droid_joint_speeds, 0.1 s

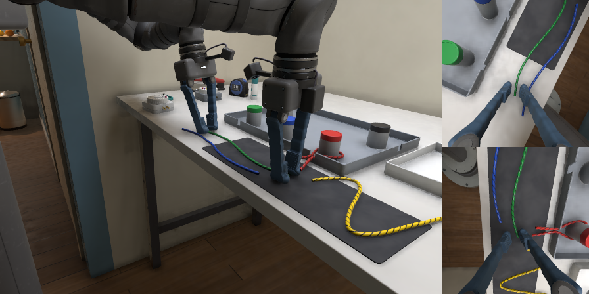R joints 71 -9 -64 26 88 -98 -85, 681 13 817, 3 5 -100, 54 84 6, 19. L joints 37 48 -51 116 85 -104 57, 492 216 816, 23 -12 -97, -47 -88 0, 19. Camera 657 -457 1042, -17 91 -38, 98 20 2

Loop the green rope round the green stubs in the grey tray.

[-0.01, 0.01, 0.00, 0.04, 0.00, -0.01, 0.02, 1.00, 0.00, 0.01, 0.00, 0.01, 0.00, 0.00, 0.00, 1.00]
